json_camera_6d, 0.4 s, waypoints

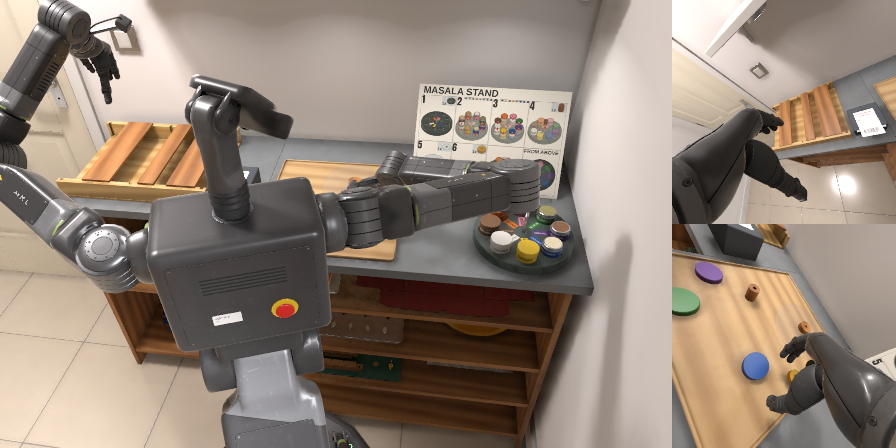R 94 -33 1525, 6 76 64, -40 -57 72, 63, tips 15 8 124, 23 86 125, 6 85 125, -10 40 66, -21 39 60. L -511 -313 1282, 5 75 66, 18 65 -74, 96, tips 15 12 123, 21 -106 124, 4 -106 125, -13 -107 122, -28 -104 102. Base. Camera 1053, -5 -75 -66
{"right": {"position": [0.094, -0.033, 1.525], "rotation": [-0.913, 0.301, -0.274, -0.403, -0.570, 0.716], "gripper": 0.063, "thumb": [0.015, 0.008, 0.124], "index": [0.023, 0.086, 0.125], "middle": [0.006, 0.085, 0.125], "ring": [-0.010, 0.040, 0.066], "little": [-0.021, 0.039, 0.060]}, "left": {"position": [-0.511, -0.313, 1.282], "rotation": [0.983, -0.152, 0.103, 0.178, 0.647, -0.741], "gripper": 0.096, "thumb": [0.015, 0.012, 0.123], "index": [0.021, -0.106, 0.124], "middle": [0.004, -0.106, 0.125], "ring": [-0.013, -0.107, 0.122], "little": [-0.028, -0.104, 0.102]}, "base": [0.000, 0.000, 0.000]}

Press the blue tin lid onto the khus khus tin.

{"right": {"position": [0.060, -0.014, 1.540], "rotation": [-0.903, 0.316, -0.293, -0.426, -0.561, 0.709], "gripper": 0.063, "thumb": [0.015, 0.007, 0.124], "index": [0.023, 0.086, 0.125], "middle": [0.006, 0.086, 0.125], "ring": [-0.010, 0.040, 0.066], "little": [-0.021, 0.039, 0.060]}, "left": {"position": [-0.511, -0.313, 1.283], "rotation": [0.983, -0.152, 0.103, 0.178, 0.648, -0.741], "gripper": 0.096, "thumb": [0.015, 0.012, 0.123], "index": [0.021, -0.106, 0.124], "middle": [0.004, -0.106, 0.125], "ring": [-0.013, -0.107, 0.122], "little": [-0.028, -0.104, 0.102]}, "base": [0.000, 0.000, 0.000]}
